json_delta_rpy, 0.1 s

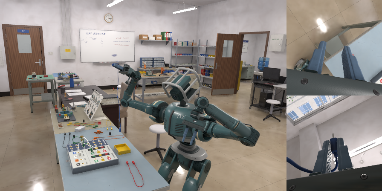R 359 -378 694, 90 -12 42, 6 99 15, 12. L 389 330 376, 44 0 -90, 50 -83 25, 30. Base. Camera 1217 936 846, -64 -74 -23, -76 65 2

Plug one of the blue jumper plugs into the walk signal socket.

{"right": {"grip": 0.00}}
